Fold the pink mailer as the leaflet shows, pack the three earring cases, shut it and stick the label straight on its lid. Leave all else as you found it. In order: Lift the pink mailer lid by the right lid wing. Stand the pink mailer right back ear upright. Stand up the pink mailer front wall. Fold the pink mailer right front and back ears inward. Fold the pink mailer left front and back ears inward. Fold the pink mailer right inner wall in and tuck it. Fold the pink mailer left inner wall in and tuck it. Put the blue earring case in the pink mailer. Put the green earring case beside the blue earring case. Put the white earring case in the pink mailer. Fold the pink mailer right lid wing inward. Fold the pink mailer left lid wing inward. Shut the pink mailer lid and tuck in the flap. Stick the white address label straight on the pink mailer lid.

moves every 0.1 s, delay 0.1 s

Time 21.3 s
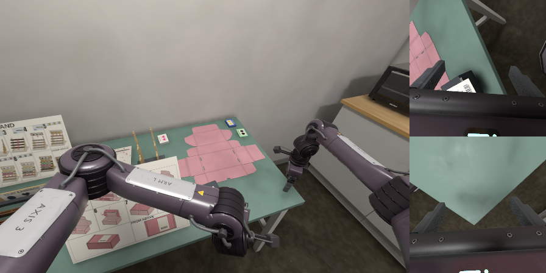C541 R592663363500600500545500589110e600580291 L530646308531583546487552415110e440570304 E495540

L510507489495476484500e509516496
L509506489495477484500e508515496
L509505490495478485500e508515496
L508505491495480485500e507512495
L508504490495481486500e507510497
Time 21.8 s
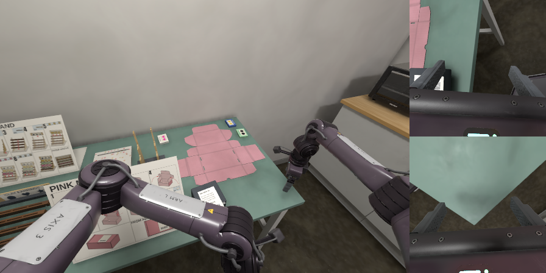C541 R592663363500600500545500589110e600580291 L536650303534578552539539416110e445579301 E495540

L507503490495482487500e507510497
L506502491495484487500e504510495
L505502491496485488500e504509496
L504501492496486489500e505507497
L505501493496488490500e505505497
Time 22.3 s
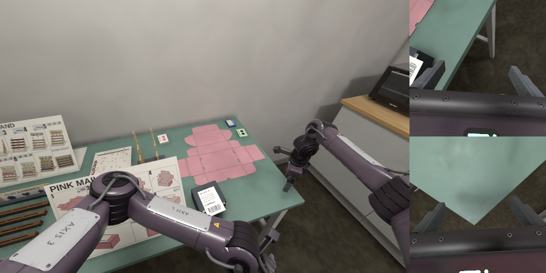C541 R592663363500600500545500589110e600580291 L539652299536575556570518431110e448585299 E495540

L504501493497490491500e504505497
L503500493498491492500e504504498
L502500494498492493500e504502498
L502500495498493494500e503502498
L501500496498495496500e503501499
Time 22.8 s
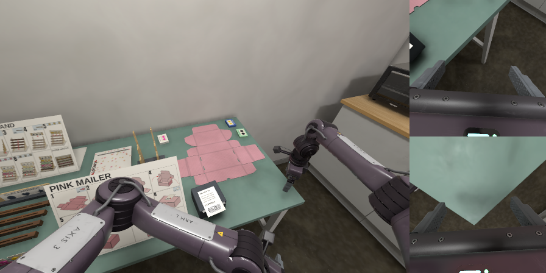C541 R592663363500600500545500589110e600580291 L542653296537572558583503444110e450589297 E495540

L500499497499496497500e502500500
L500499498
L500499498500499499500
hold
hold
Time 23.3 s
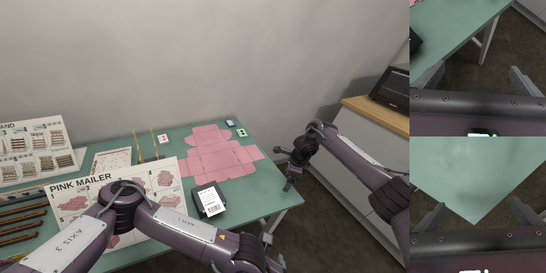C541 R592663363500600500545500589110e600580291 L542653296537572559585500447110e450590296 E495540

hold
hold
hold
L498499498
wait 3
E492508
E469529
E441554
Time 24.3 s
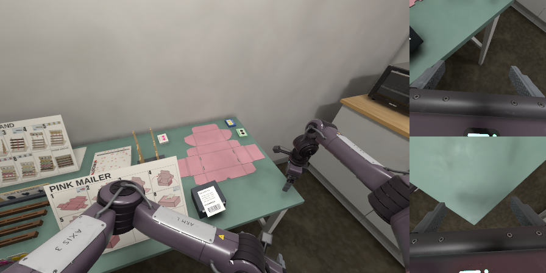C542 R589662365500600500543500590110e599580293 L541653296535572560586500449110e449589295 E494542

E424571
E428567
E452545
hold
hold
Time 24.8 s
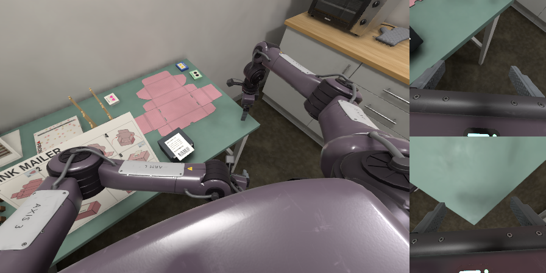C560 R540657392499600500511500599110e572575327 L517647311514572568598500480110e430584280 E475559

hold
hold
hold
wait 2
R499498498500500499500 B504497504
B510492510
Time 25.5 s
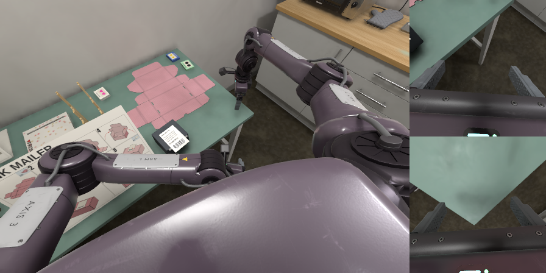C561 R537657393500600500509500600110e571575329 L515647312513572569598500482110e429584280 E474560

R499500500 L499499500 B517486518
B523481525
B530476531
B535472537
B540468542
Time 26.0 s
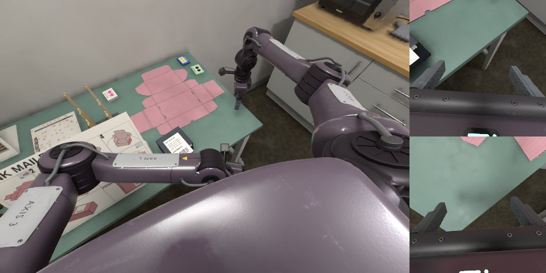C561 R537657393500600500509500600110e570575329 L515647312512572568598500482110e429584280 E474560

B544466546
B547464548
B549462551
B551461553
B550462552
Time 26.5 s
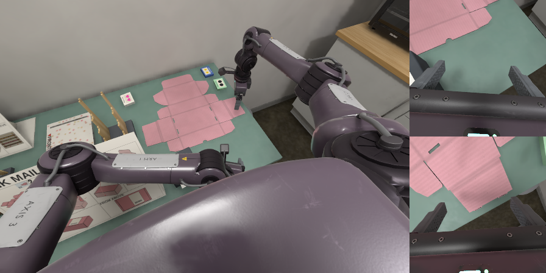C561 R537657393500600500509500600110e570574329 L515647312512572568598500482110e429584279 E474560

B549462551
B547463549
B544466546
L500499498 B540469542
B536472537
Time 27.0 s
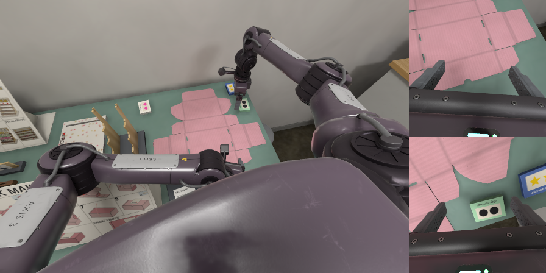C561 R537657392500600500509500600110e570574328 L515647311513572568598500482110e429584278 E474560

B530476531
B524481525
B517486518
B510492511
hold
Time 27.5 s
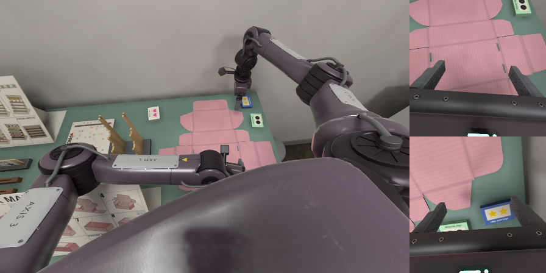C561 R537657392500600500509500600110e571574327 L515647310513572568598500482110e429584277 E474560

hold
hold
hold
hold
R500500500
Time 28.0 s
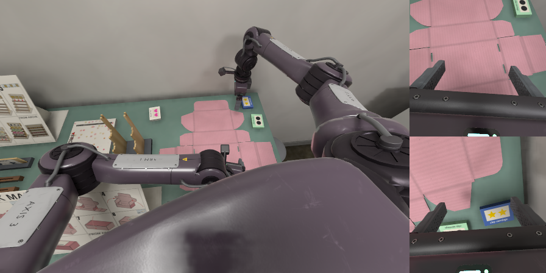C561 R537657393500600500509500600110e570575329 L515647312513572568598500482110e430584279 E474560

hold
hold
hold
hold
R500507499500500500460 L500512499500500500460e499496502
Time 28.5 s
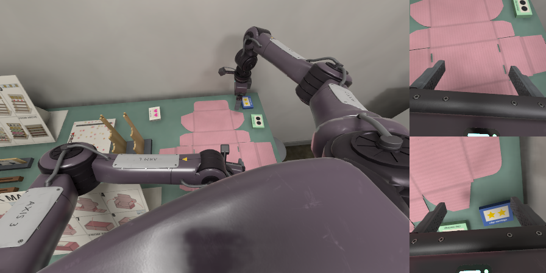C561 R537657393500600500509500600110e571574329 L515647311513572568598500482110e430584279 E474560

R500516500500500500460 L500525500e501493504
R500519500500500500460 L500528501e503494504
R500517499 L500525500e505495503
R500510498501500500460 L499515499
R499502498501500500460
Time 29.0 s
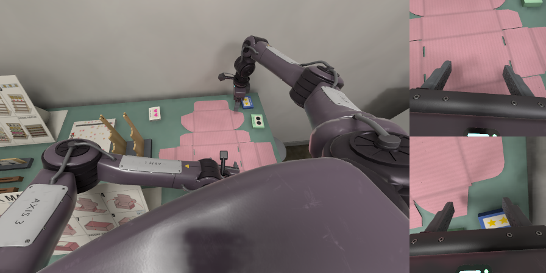C561 R538666393500600500509500600068e568577328 L515660312512572568598500482074e431582280 E474560

R499498498500500500460 L500500498
R500498498500500500460
R500499498500500500460
hold
R499498498
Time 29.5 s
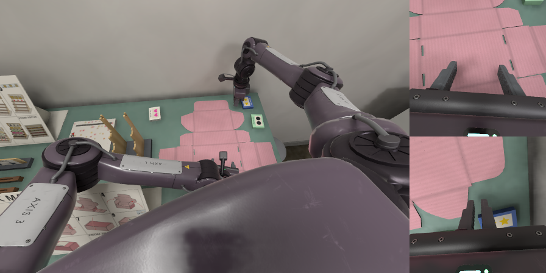C561 R538666393500600500509500600000e567577328 L516660312513572568598500482070e431582280 E474560

hold
hold
R500513498 L499512498
R500526498 L500525498e506504499
R500519498 L500524500e504508497
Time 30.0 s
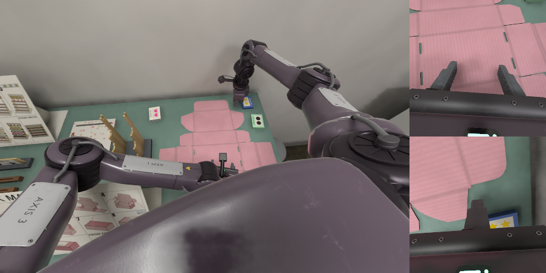C561 R538672393500600499509501600000e565579329 L516665312512572568598500482070e433582280 E474560

R499505499 L499518499e502507497
L500511498
R500498497 L500506498
L500505498
L499505499
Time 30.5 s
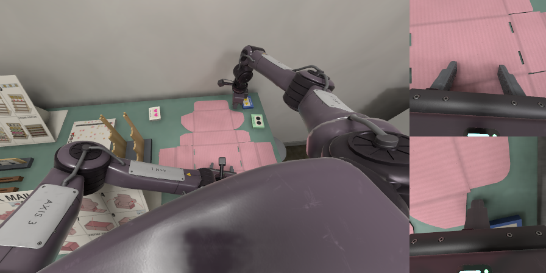C561 R538673393500600500509500600000e564580329 L516672312513572569598500482070e434584280 E474560

L499507499
L499511499
Le501506497
L499511499
hold
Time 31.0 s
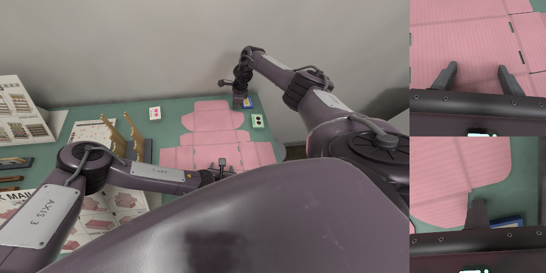C561 R538673394500600500509500600000e564580330 L516672313513570570598500482070e435585280 E474560

hold
hold
hold
R500499500
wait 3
R499501497
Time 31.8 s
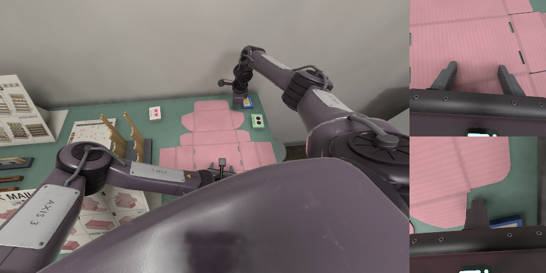C561 R538673394500600500509500600000e564580330 L516672313513570570598500482070e435585280 E474560

R498503495
R498502493
R498500493
R499500495
R500500496
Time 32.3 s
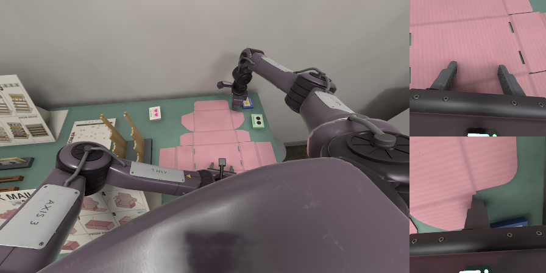C561 R537674392500600500510500600000e566581328 L516672313513570570598500482070e435585280 E474560

R500499496
R500498496500499501500
R499498496500499509500
R499497496500500517500
R499497496500501521500
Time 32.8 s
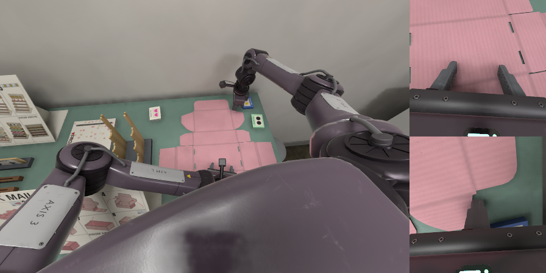C561 R537673391487599502510499599000e573581325 L516672313513570570598500482070e435585280 E474560

R499497496500502521500
R499497495502510517500
R499495495502517513500
R499488495498516509500
R499482494493512506500
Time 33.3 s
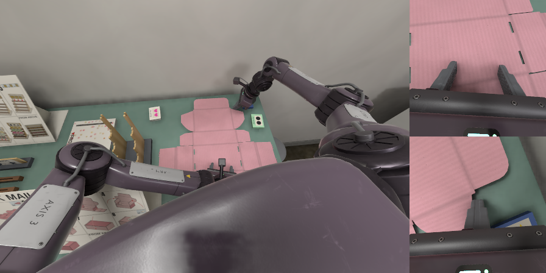C561 R537670391461591511530502595000e586583317 L516672313513570570598500482070e434585280 E474560

R499474491490506505500
R498466488489500504500
R498460483490497504500e504480507
R499458478491497504500e513473503
R499459472494497502500e522471494
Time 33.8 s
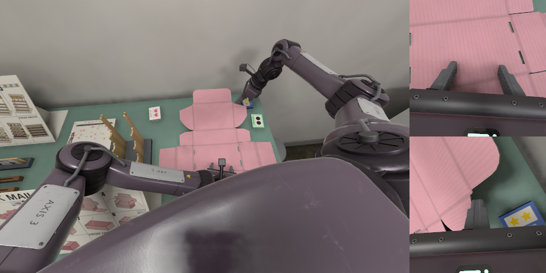C561 R537652385454589497533520592000e590574318 L516672313513570570598500482070e434585280 E474560

R500466472e523478489
R498494493e502496499
R497524517500501501500e480510514
R496539525502502499500e475512516
R496542522506502498500
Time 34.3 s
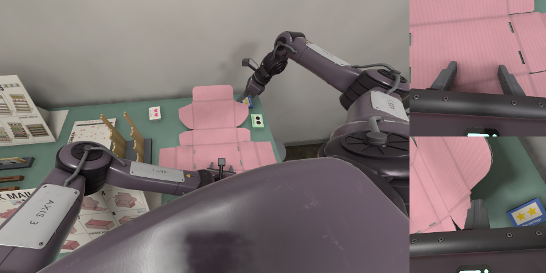C561 R537653386455589497533520592000e590572319 L516672313513571570598500482070e434585280 E474560

R497536514508502498500
R500527508506503499500
R507507502499510506500
R514490496492517514512
R520485489489519517500
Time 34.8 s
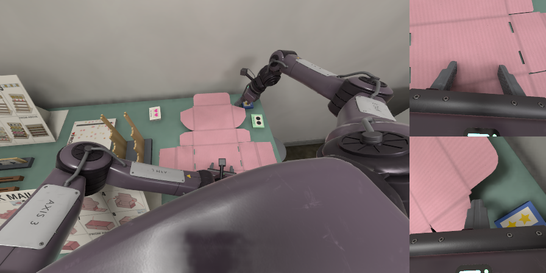C561 R539661389448585507545521587000e592576317 L516672313513570570598500482070e435585280 E474560

R522488484488520518520
R521493483488520519500
R519498484488520519531
R515502486488520519500
R510504488489519519513
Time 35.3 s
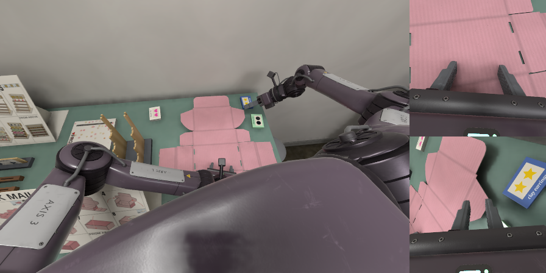C561 R550659382425564514560557556031e603575304 L516672313513570570598500482070e434585280 E474560

R504506490489519519500
R500507492488520519506e502526474
R498508493488520518500e498531473
R497509494489519517500e495529474
R498505497494511511500
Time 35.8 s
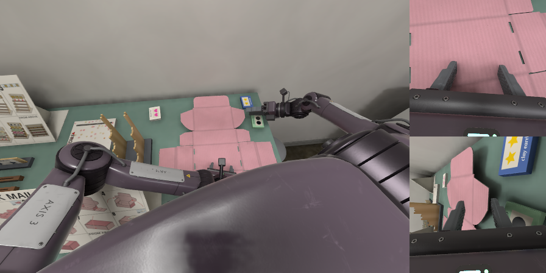C561 R550662378415541533548585519044e604588290 L516672313513570570598500482070e434585281 E474560

hold
R500500500500501500500
hold
hold
R497501503491500498500
